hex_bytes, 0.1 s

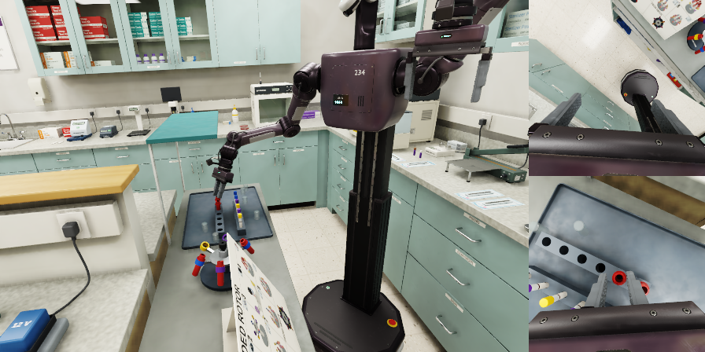R -252 570 1248, -32 91 -27, -65 0 76, 30. L 352 75 602, 0 100 0, -72 0 70, 110. Base. Camera 684, -2 36 93, 100 5 0

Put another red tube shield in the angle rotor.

7FD80C803800800800BB4804801801800800800000800800800
